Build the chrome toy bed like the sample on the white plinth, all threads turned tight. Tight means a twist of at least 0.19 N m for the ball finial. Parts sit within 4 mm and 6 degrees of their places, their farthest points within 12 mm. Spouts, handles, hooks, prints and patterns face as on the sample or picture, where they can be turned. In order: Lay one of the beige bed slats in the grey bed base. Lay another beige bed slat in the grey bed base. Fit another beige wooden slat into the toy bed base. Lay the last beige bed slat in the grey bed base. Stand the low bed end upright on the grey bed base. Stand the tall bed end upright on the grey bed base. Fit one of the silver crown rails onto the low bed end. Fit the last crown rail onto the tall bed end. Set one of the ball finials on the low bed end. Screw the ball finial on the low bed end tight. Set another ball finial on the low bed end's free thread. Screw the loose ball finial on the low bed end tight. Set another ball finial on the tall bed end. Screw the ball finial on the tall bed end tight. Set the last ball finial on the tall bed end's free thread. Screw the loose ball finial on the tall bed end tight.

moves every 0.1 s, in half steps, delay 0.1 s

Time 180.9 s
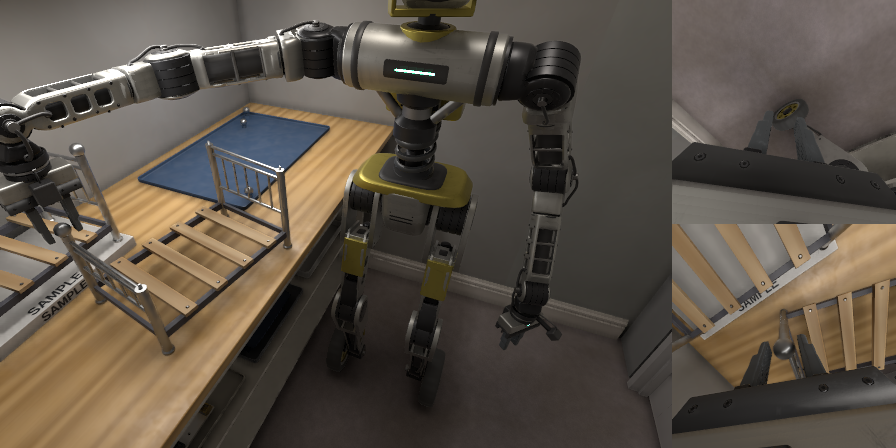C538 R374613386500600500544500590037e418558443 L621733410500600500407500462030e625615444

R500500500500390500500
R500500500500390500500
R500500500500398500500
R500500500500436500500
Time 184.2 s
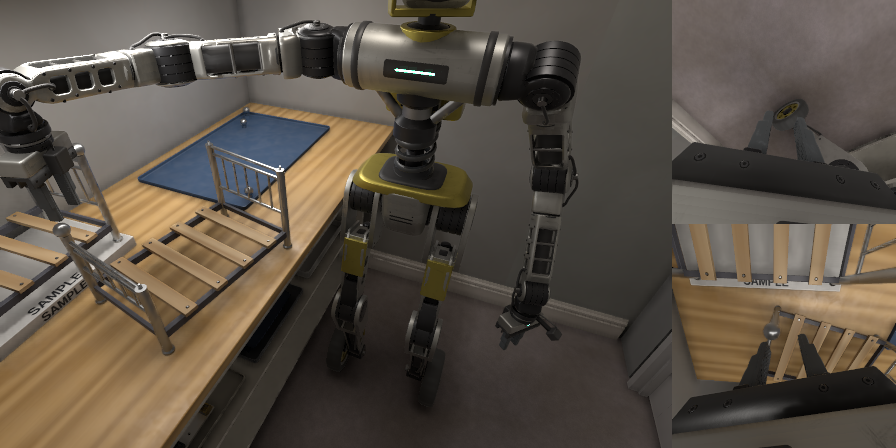C538 R378602391498600502509498600039e415555453 L621733410500600500407500462030e625615444

hold
R500502500
hold
B497500500
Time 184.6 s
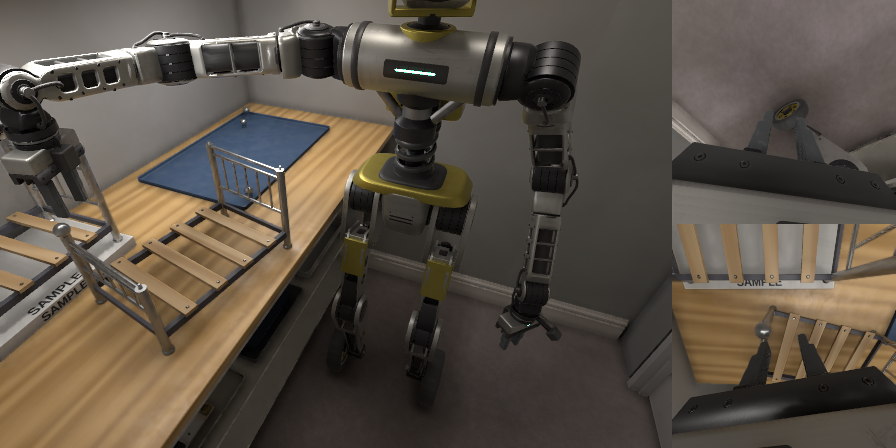C538 R378602392498600503511498599039e415555453 L621733410500600500407500462030e625615444

B489500500
B476500500
B462500500
B451500500
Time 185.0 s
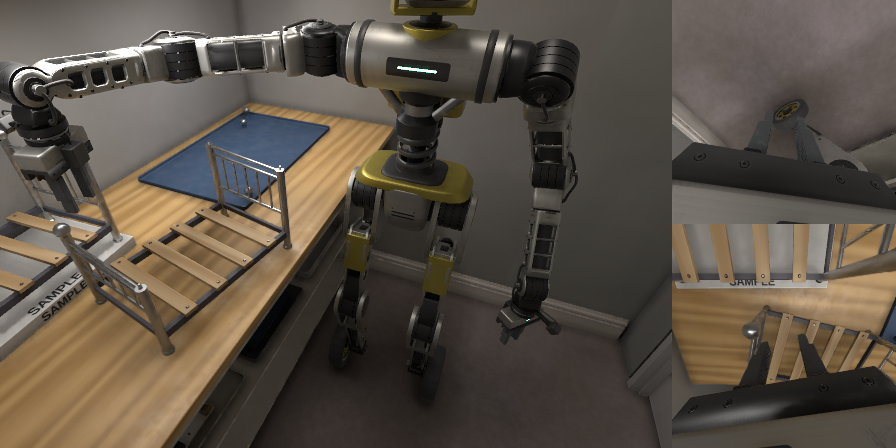C538 R382603401498600503511497599039e419555462 L624733419500600500407500462030e629615453

B443500500
B439500500
B439500499
B442500499
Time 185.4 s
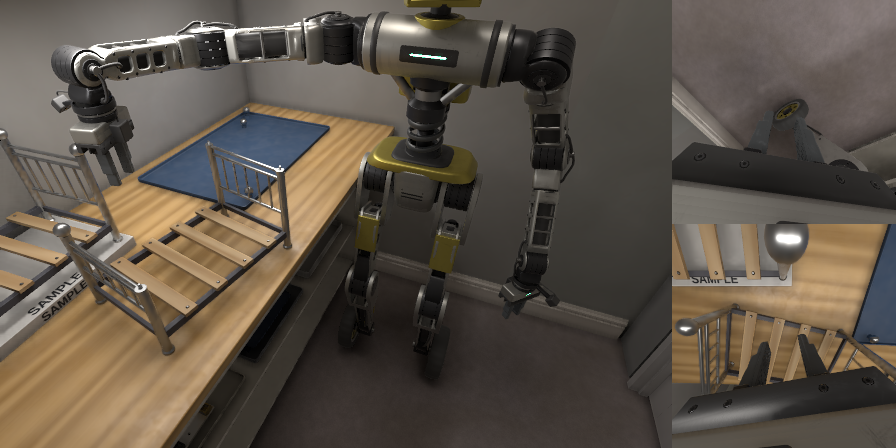C538 R392602425498600503511498599039e429555486 L634733443500600500407500462030e639615477

B447500500
B455500500
B467500500
B480500500
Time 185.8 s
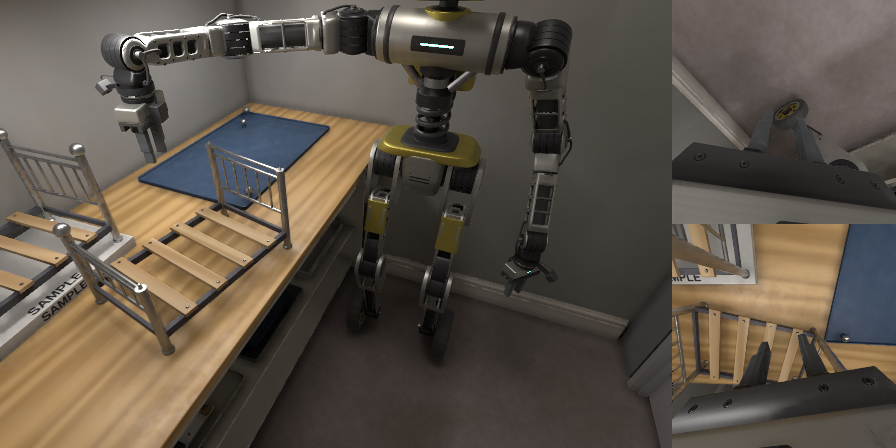C538 R400602444498600502511498599039e436555505 L642733461500600499407500462030e647615496

hold
hold
hold
hold
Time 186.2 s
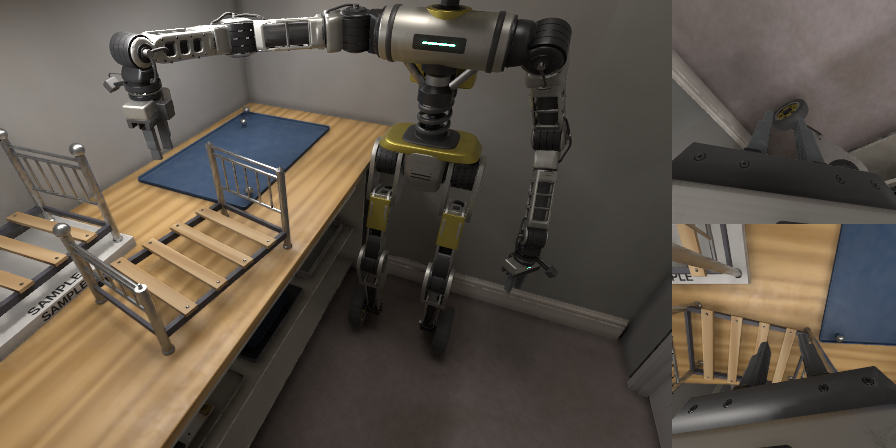C538 R400603445498600503511497599039e437555506 L643733463500600500407500462030e647615497

R502498502
hold
hold
R501502504
R511518524500504498500
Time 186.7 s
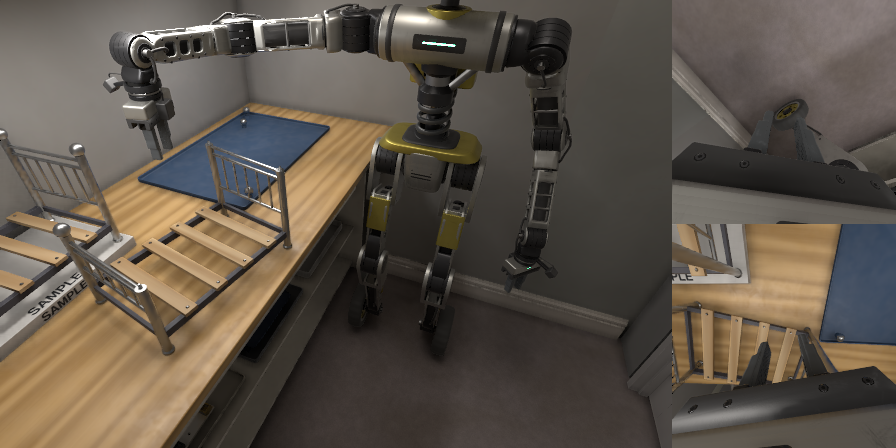C538 R400602446498600503511498599039e437555507 L643733463500600500407500462030e647615497

R522536549501510494500
R532554577502520488500
R540564594500528486506
R543570601500534488500
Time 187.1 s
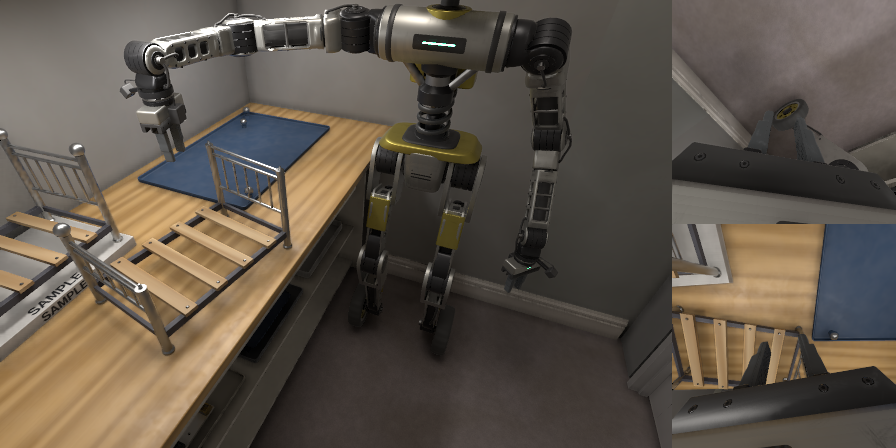C538 R406612458504600503521496598039e437557524 L643733463500600500407500462030e647615497

R547570599501534492500
R554572592502532500500
R564574581499530506500
R580570553499528510500
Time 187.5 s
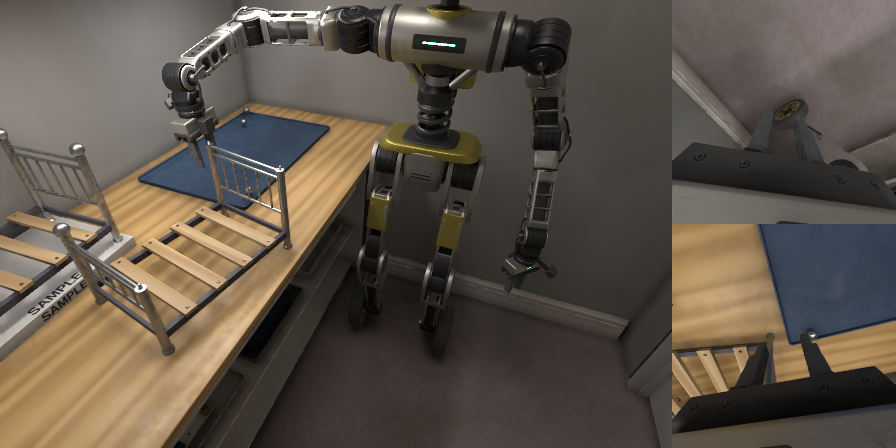C538 R417628479507600502545495589045e441553544 L643733463500600500407500462030e647615497

R587562526499524510500
R572550504499516508500
R545538494497508504500
R521520493
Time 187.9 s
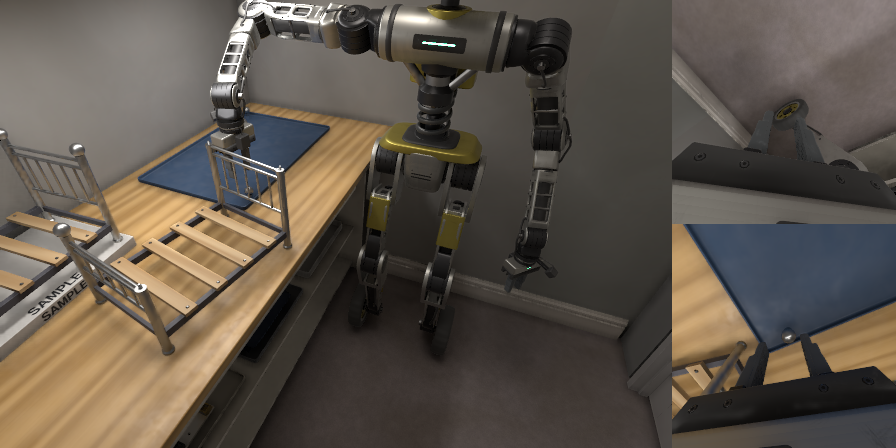C538 R434640484500600500558500581045e442552547 L643733463500600500407500462030e647615497

R506506499500500500500
hold
hold
hold
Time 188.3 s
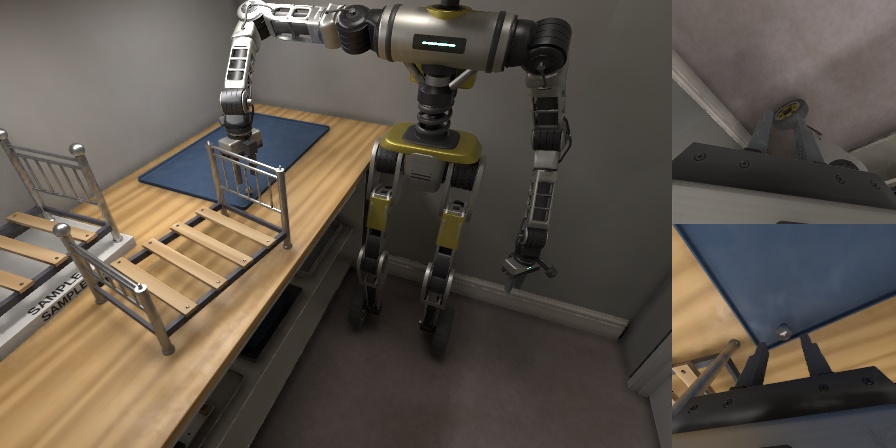C538 R435642483500600500558500581045e442552547 L643733463500600500407500462030e647615497

hold
R498500498
hold
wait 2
R500520500
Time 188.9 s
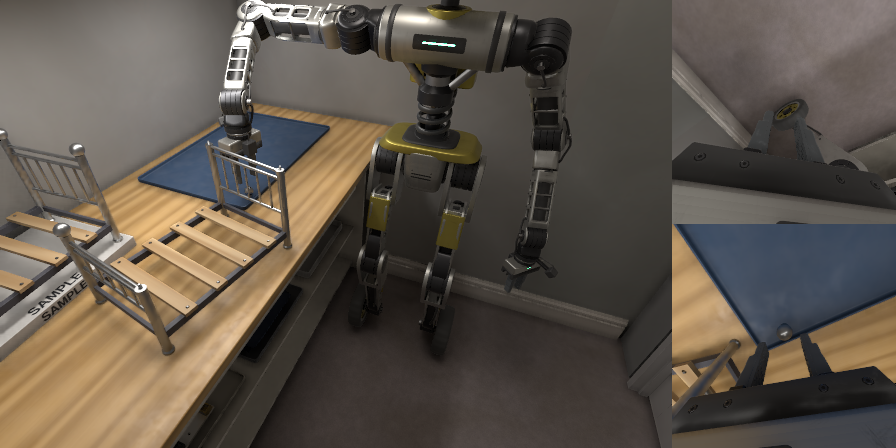C538 R435642483500600500558500581045e442553547 L643733463500600500407500462030e647615497

R498542502
R498550502502500500500
R500546500
R500534500
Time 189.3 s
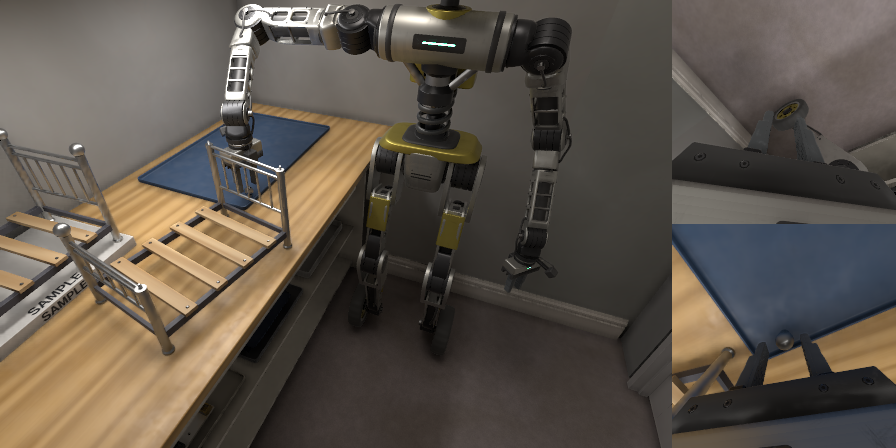C538 R435651483500600501558499581045e440556543 L643733463500600500407500462030e647615497

R500520502
R500508500
hold
hold
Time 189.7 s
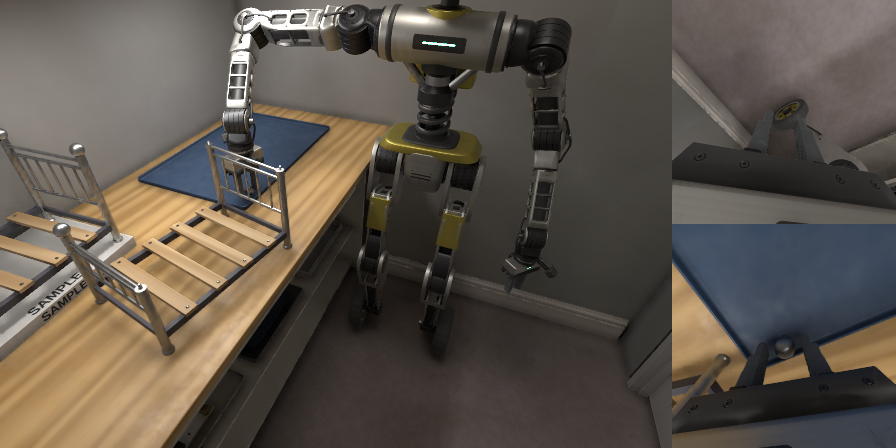C538 R435654483500600501558500581045e440557541 L643733463500600500407500462030e647615497

R500500500500500500460
R500500500500500500460
R500500500500500500460
R500500500500500500490
R500500500500500500490
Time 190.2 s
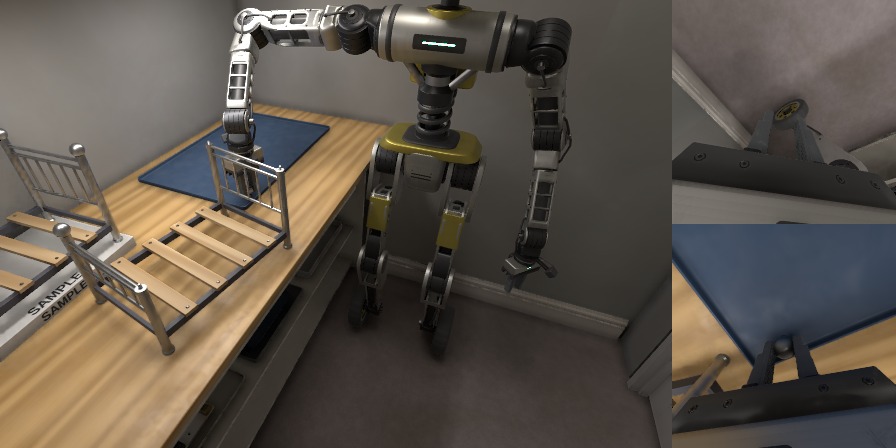C538 R435654483500600501558500581025e440557541 L643733463500600500407500462030e647615497

R500500500500500500490
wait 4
R502476500
R508450499500498500500
R523426493504490501500
R540410487508480501500
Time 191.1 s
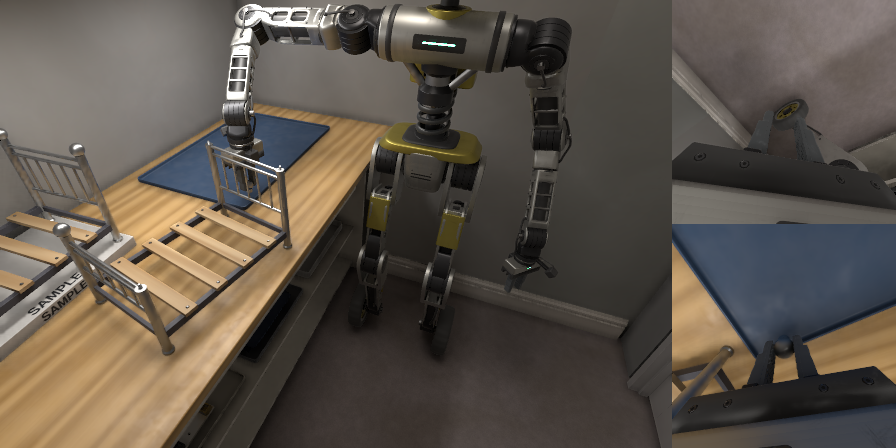C538 R437644483500600501556499583025e441554545 L643733463500600500407500462030e647615497

R547398480510464501500
R546394472514448500500
R542394461514442498500
R537396448515440496500
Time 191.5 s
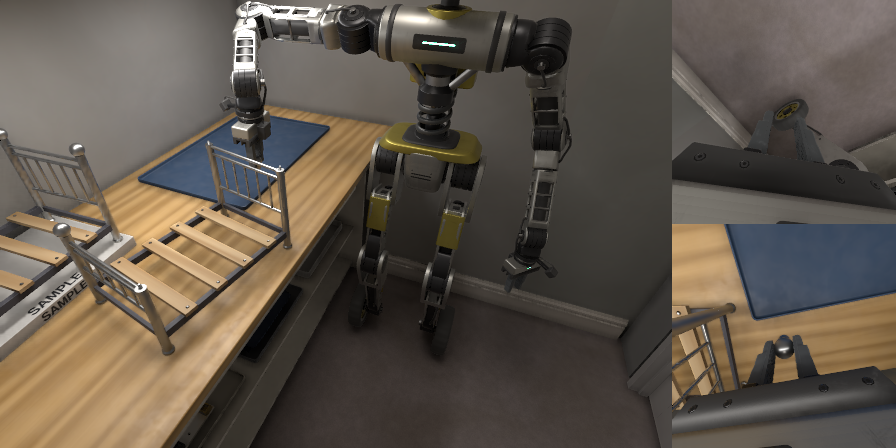C538 R447621477497600510524491597025e440554542 L643733463500600500407500462030e647615497

R529400435511438493500e479514418
R521406422509438491500e483508401
R510418409505436491500e488500391
R504434396501436490500
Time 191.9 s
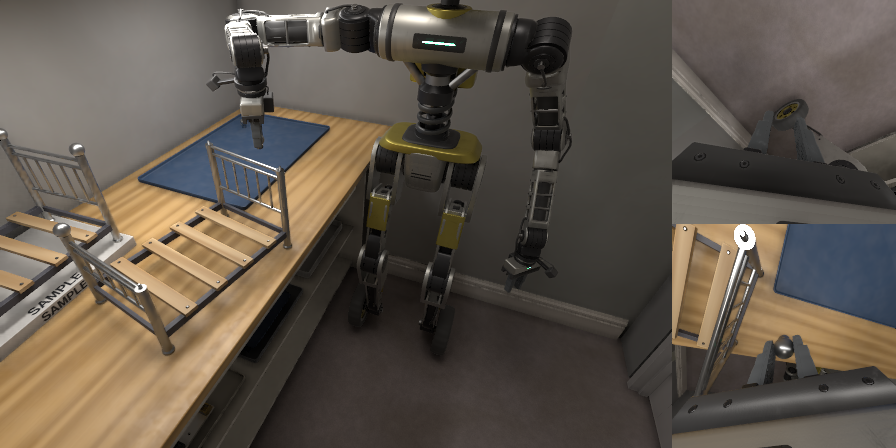C538 R451601460497599515477485596025e436556522 L643733463500600500407500462030e647615497

R493452386497436492500
R484470381493434491500e511484401
R478488378489432490500e518482410
R474504375487432492500e524492414
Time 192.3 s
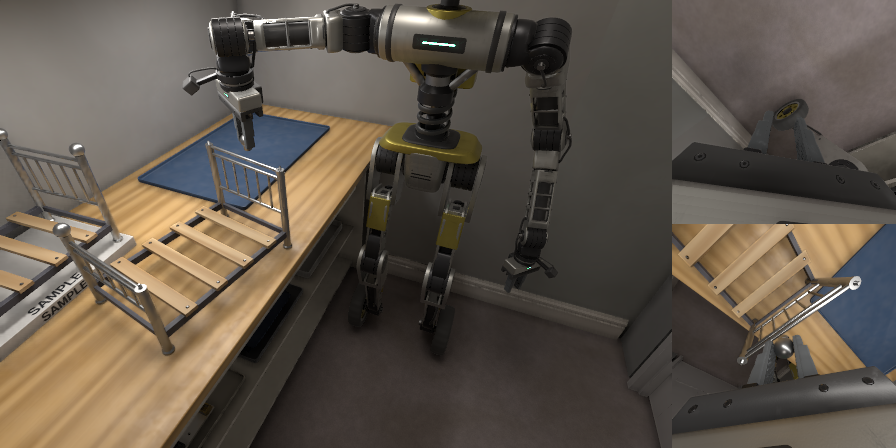C538 R448593435499600510433492573025e439553499 L643733463500600500407500462030e647615497

R474524379487438494500
R475536388486448496500
R481542415490466499500
R487538444494484501500
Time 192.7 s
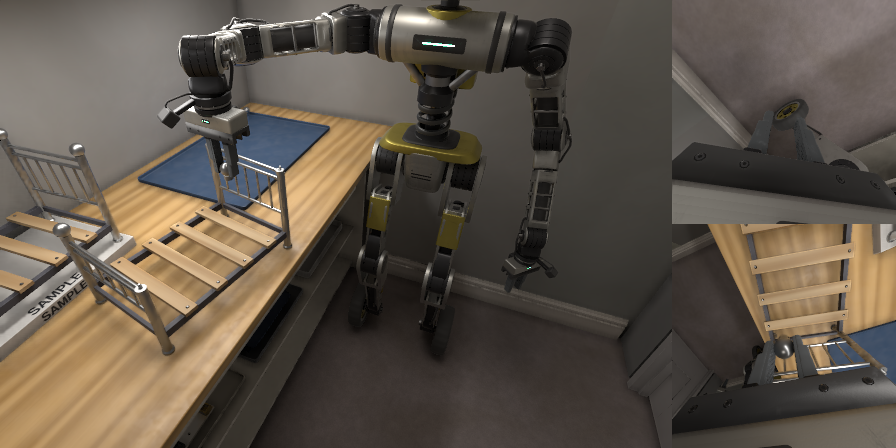C538 R444599411501600502410500543025e446555482 L643733463500600500407500462030e647615497

R492524471
hold
R498504500498500500500
R500502502
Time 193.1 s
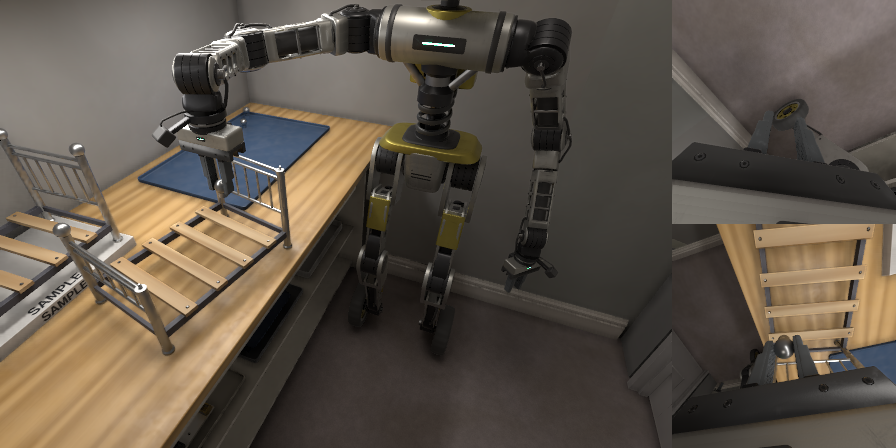C538 R443602408500600500409500541025e447556479 L643733463500600500407500462030e647615497

hold
B501500500
B508500500
B519500500
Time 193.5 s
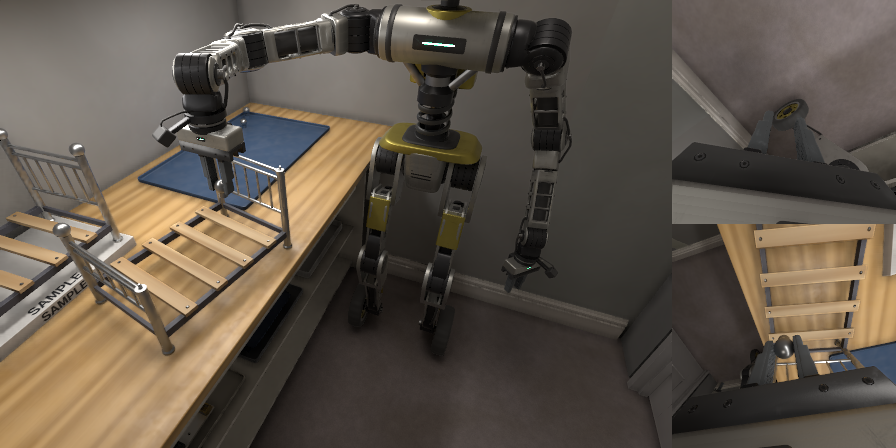C538 R442602407500600500409500541025e447556478 L642733462500600500407500462030e647615496

B533500499
B545500499
B554500499
B559500499
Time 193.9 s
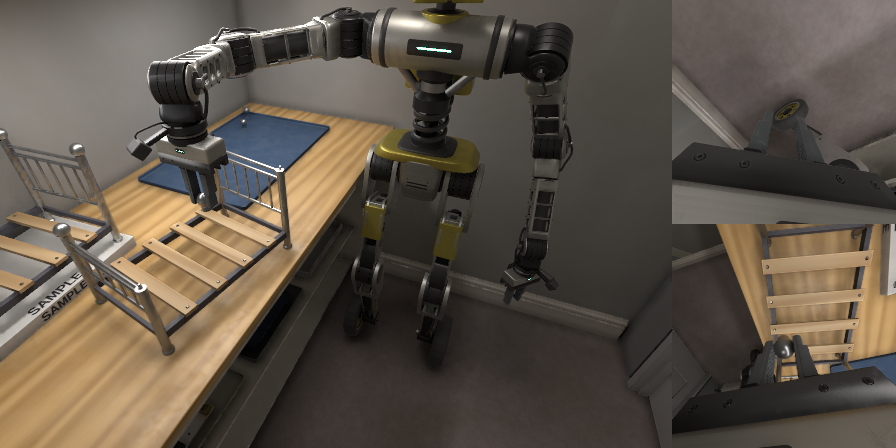C538 R435603390500600500409500541025e439556462 L635733445500600500407500463030e640615479

B561500499
B559500499
B555500499
B547500499
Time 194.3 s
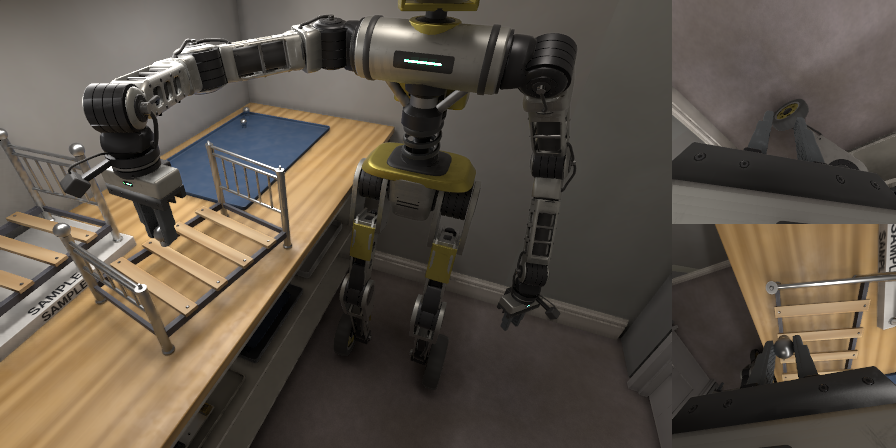C538 R424603366500600500409500542025e429556438 L625733420500600500407500463030e630615455

B537500500
B524500500
B511500500
hold
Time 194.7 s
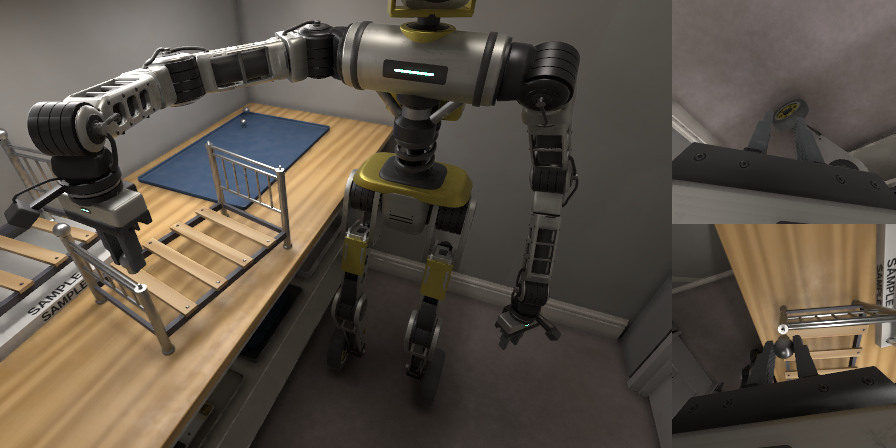C538 R419603355500600500409500542025e425556427 L620733409500600500407500463030e625615444

hold
hold
hold
hold
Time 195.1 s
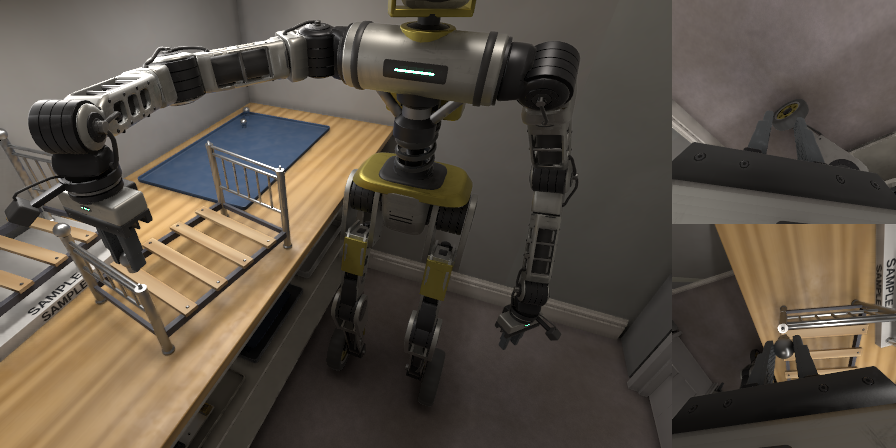C538 R420603356500600500409500542025e425556428 L620733410500600500407500463030e625615445

hold
R499496496
R499494492
R501506494
R500518500
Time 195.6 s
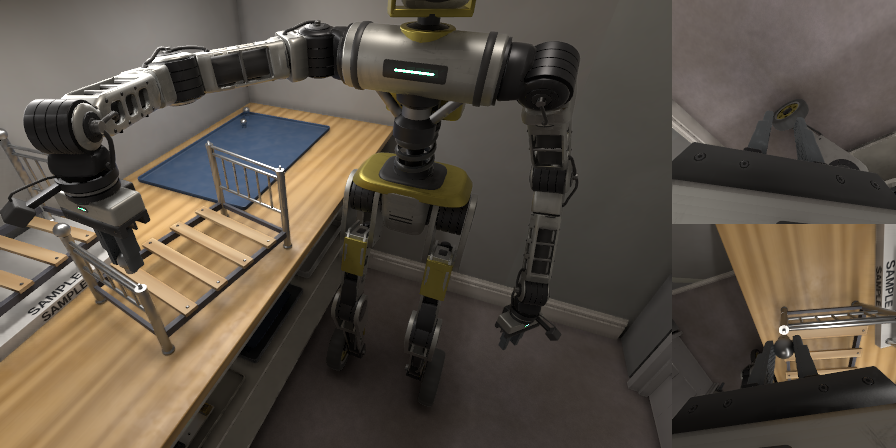C538 R420603355500600500409500542025e425556427 L620733410500600500407500463030e625615444

R498516502
hold
hold
hold
hold
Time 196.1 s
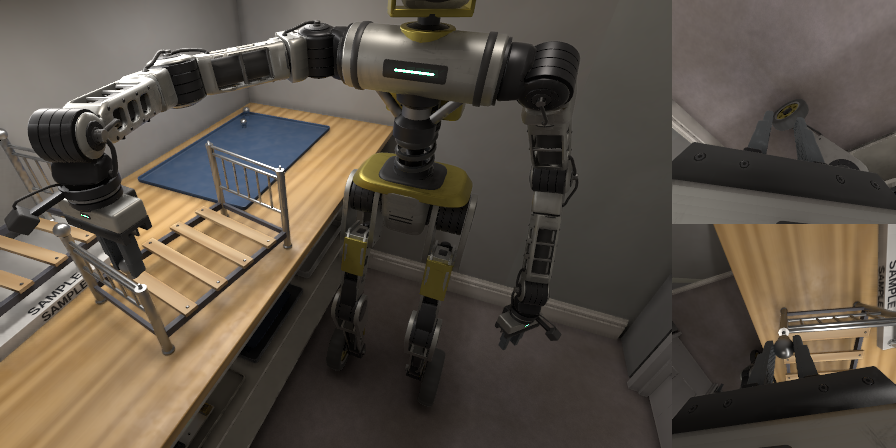C538 R419605355500600500409500542025e425556427 L620733410500600500407500463030e625615444

hold
R502500502
hold
R502500500
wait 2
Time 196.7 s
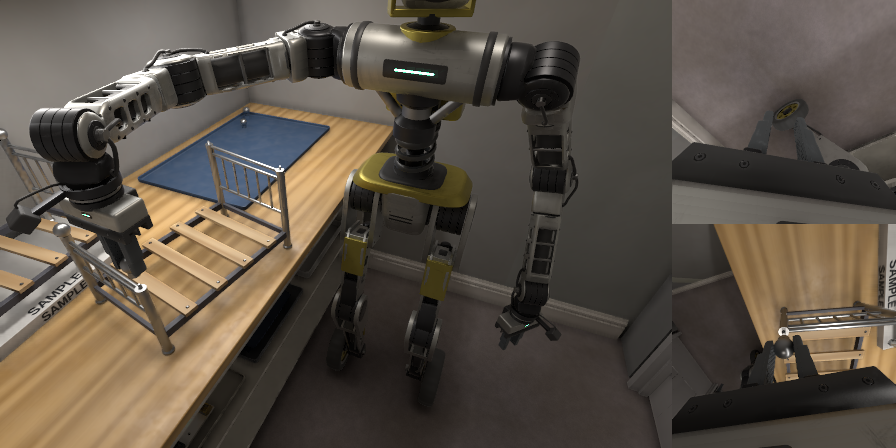C538 R420605355500600500409500542025e425556427 L620733410500600500407500463030e625615444

hold
R500504500
R500508500
R500512500
R498512500
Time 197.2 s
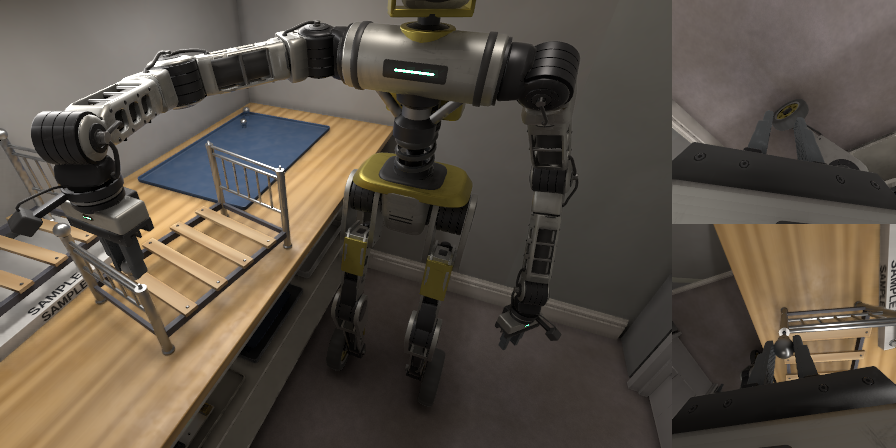C538 R420606355500600500409500542025e425557427 L620733410500600500407500463030e625615444

R498512500
R500510498
R500510498
R500510500
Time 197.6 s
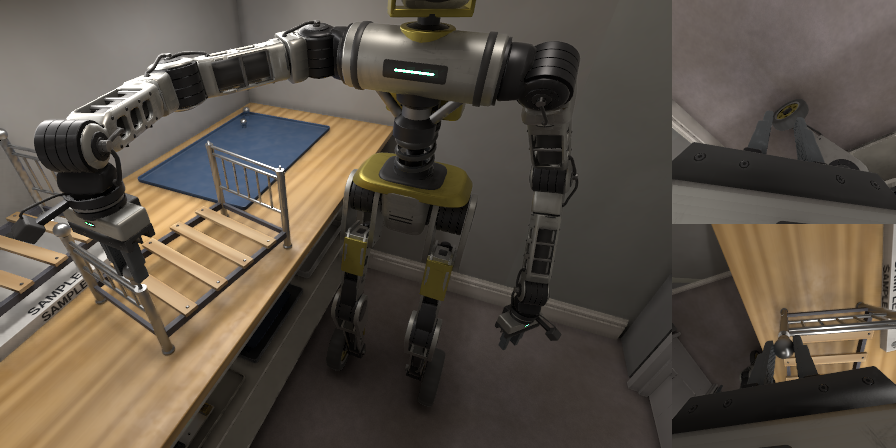C538 R420609355500600500409500542025e425558427 L620733410500600500407500463030e625615444

R500510500
R500508500
R500508500
R500508500
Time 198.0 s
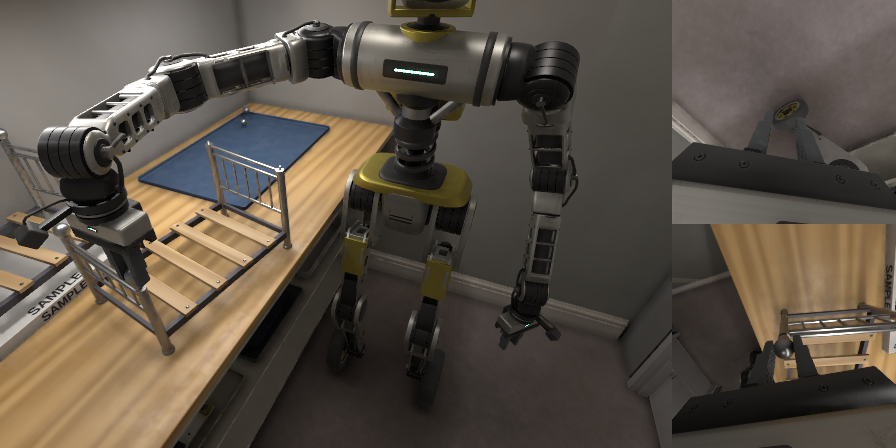C538 R420611355500600500409500542025e425559427 L620733410500600500407500463030e625615444

R500508500
R500508500
hold
R500506500
hold
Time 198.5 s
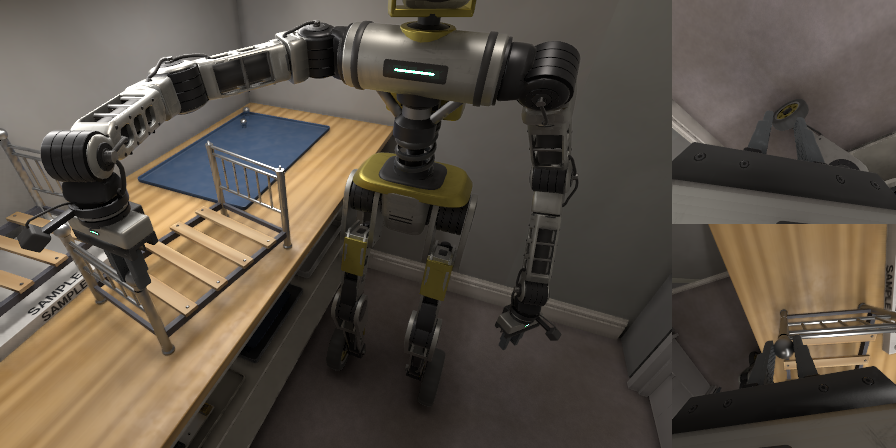C538 R420611355500600500409500542025e425559427 L620733410500600500407500463030e625615444

hold
R500508500500546498500
R500508500500592498500
R500508500500610498500
R502508500498612498500
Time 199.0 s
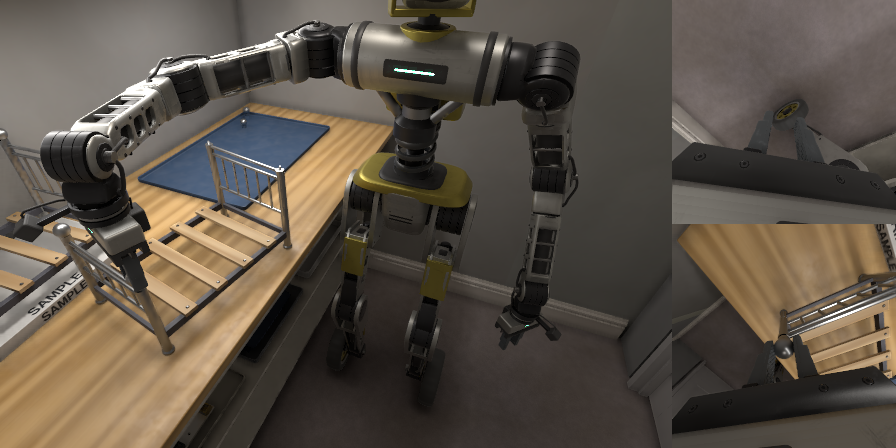C538 R420611355499600501443499582025e426560427 L620733410500600500407500463030e625615444

R502508500498612498500
R500508498498612498500
R500508498498612498500
R500508498498612498500
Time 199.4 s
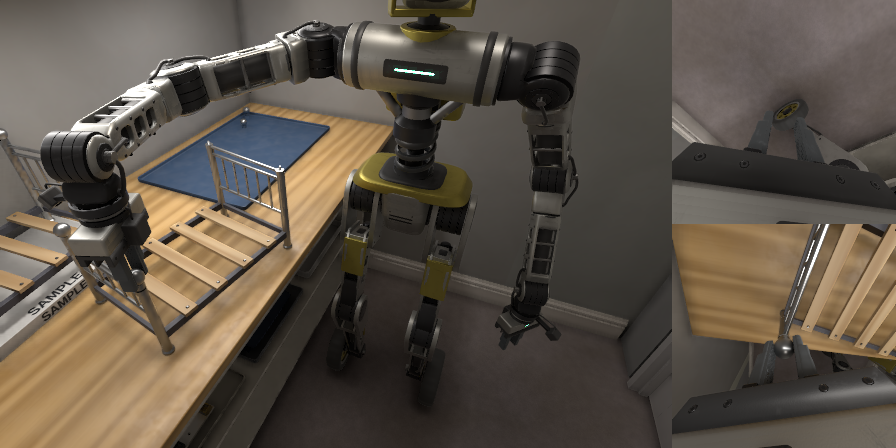C538 R420611355499600501523499597025e426560427 L620733410500600500407500463030e625615444

R500508498496612497500
R500508498496612499500
R501508496498612500500
R501508496498612500500
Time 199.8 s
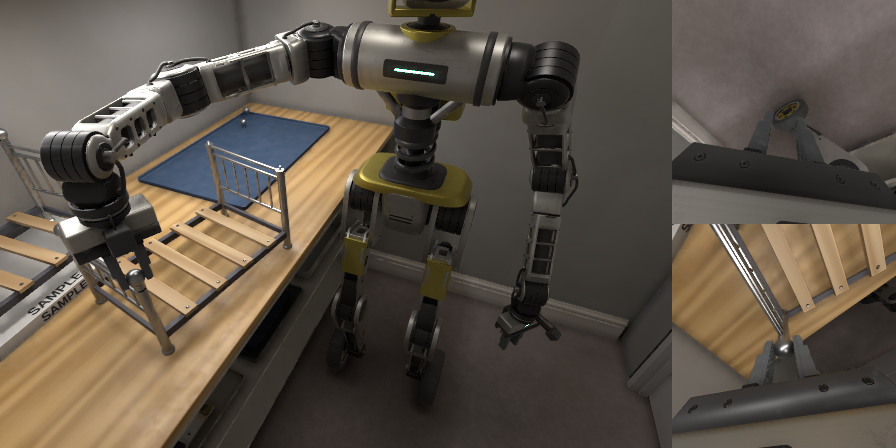C538 R420611355500600501588499548025e426561427 L620733410500600500407500463030e625615444

R501508496498612500500
R499508496498612502500
R499508496498612502500
R498508498498612502500
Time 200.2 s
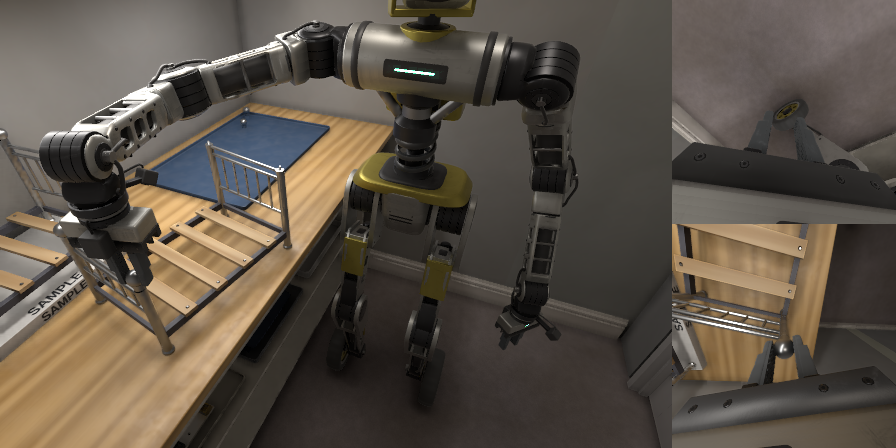C538 R420611355501600501595499467025e426562427 L620733410500600500407500463030e625615444

R498508498498612502500
R498508498500612502500
R498508498500612502500
R498508498500612502500
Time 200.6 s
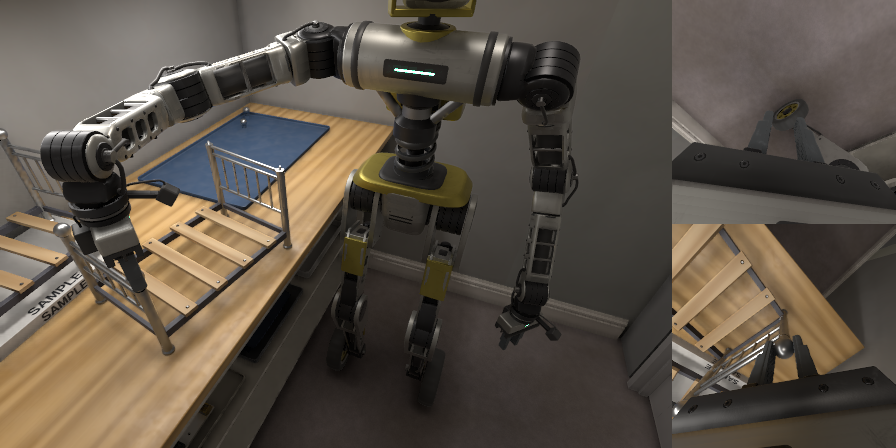C538 R420611355501600500539500408025e426564427 L620733410500600500407500463030e625615444

R498508498500612502500
R496508499500612500500
R498508500500612500500
R498508500502612500500
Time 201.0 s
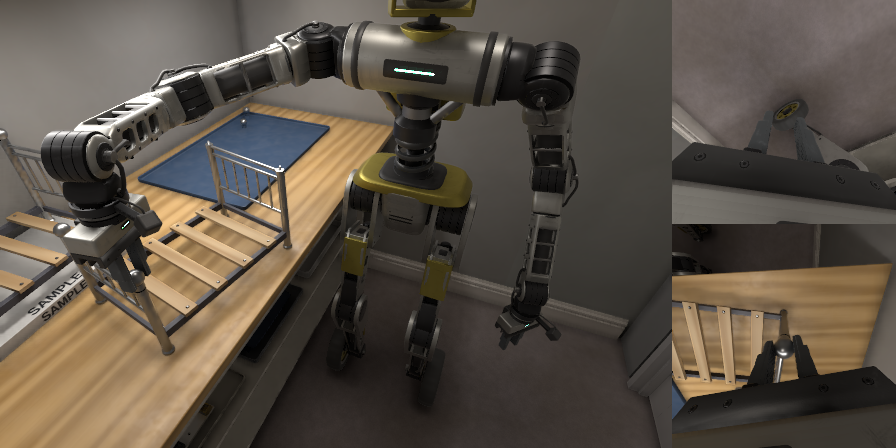C538 R420612355500600500458500409025e426565427 L620733410500600500407500463030e625615444

R498508500502612500500
R498508500500604500500
R500508502500566500500
hold
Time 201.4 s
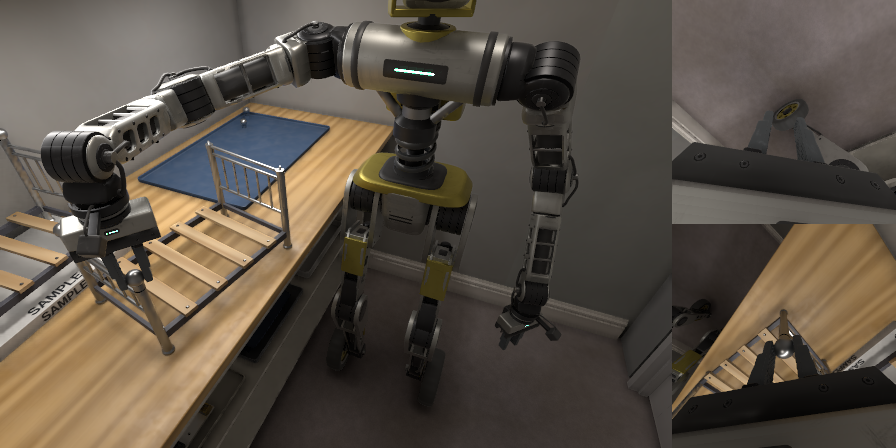C538 R420612355500600500410500456025e427566426 L620733410500600500407500463030e625615444

hold
hold
R500500500500500500500
hold
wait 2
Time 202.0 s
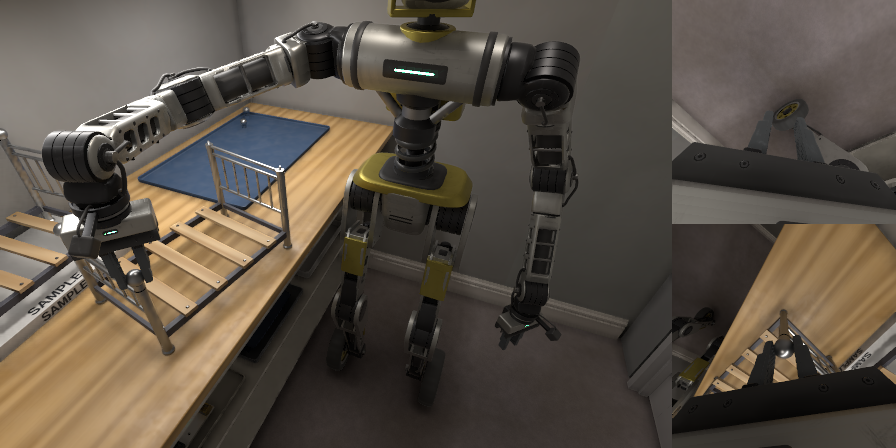C538 R420612355500600500409500458025e427566427 L620733410500600500407500463030e625615444

R500504500502456500511
R500508502502410500500
R500508502500392500500
R498500500500390500500
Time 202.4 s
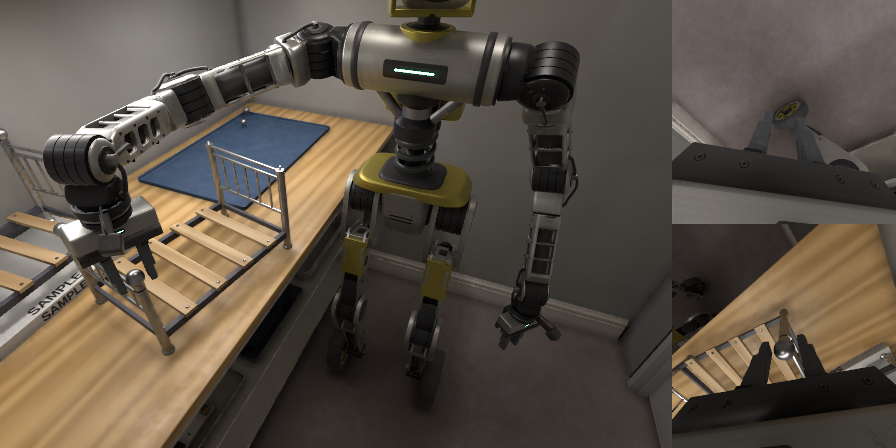C538 R420613355500600500444500417036e426565427 L620733410500600500407500463030e625615444

R500498500500390500500
R502500500500390500500
R500500500500390500500
R500500500500390500500
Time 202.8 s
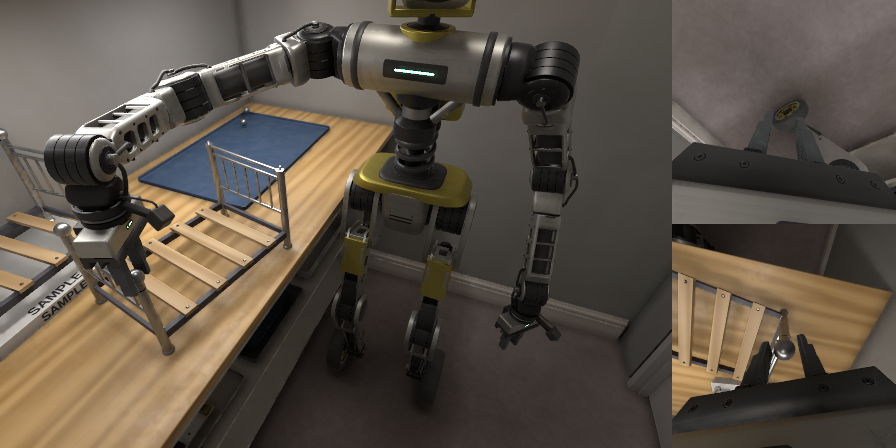C538 R420613355500600500523500403036e426564427 L620733410500600500407500463030e625615444

R500500500500390500500
R498500500500390500500
R498498500500390500500
R500500500500390500500
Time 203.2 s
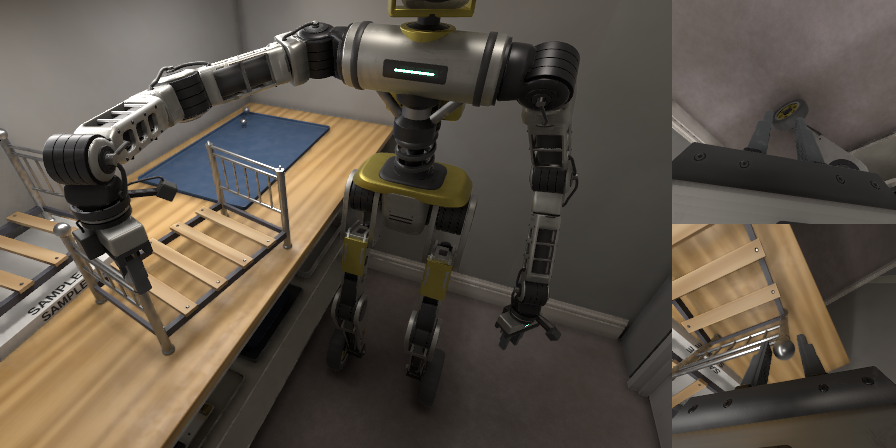C538 R420612355500600500588500452036e426563427 L620733410500600500407500463030e625615444

R502500500500390500500
R500500500500390500500
R500500500500390500500
R500500500500392500500
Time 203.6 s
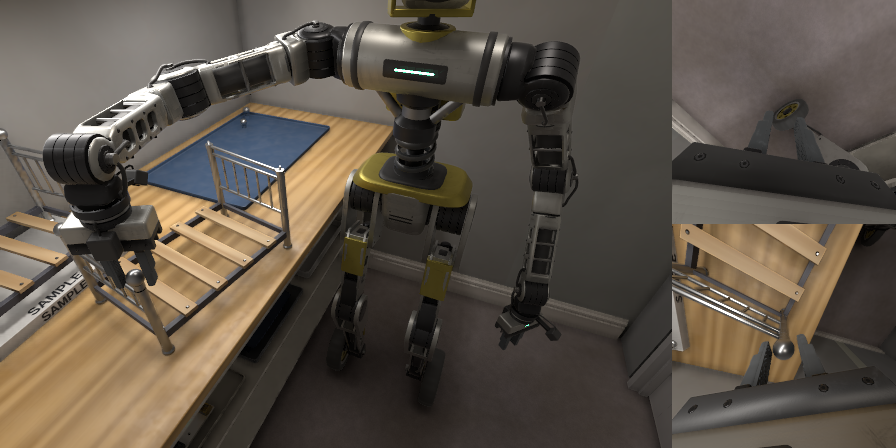C538 R420612355500600500595500532036e426562427 L620733410500600500407500463030e625615444

R500500500500392500500
R500500500500390500500
R500500500500390500500
R500500500500390500500
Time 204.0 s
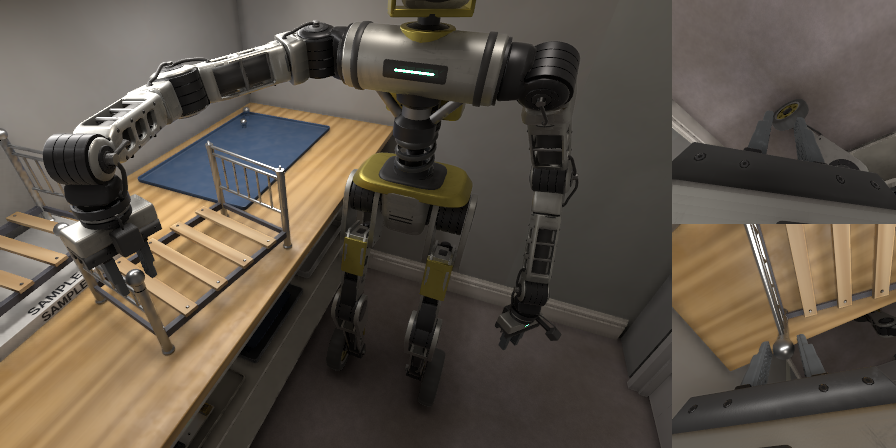C538 R420612355500600500541500591036e425561427 L620733410500600500407500463030e625615444

R500500502500390500500
R500500502500390500500
R500500500500390500500
R500500500500390500500
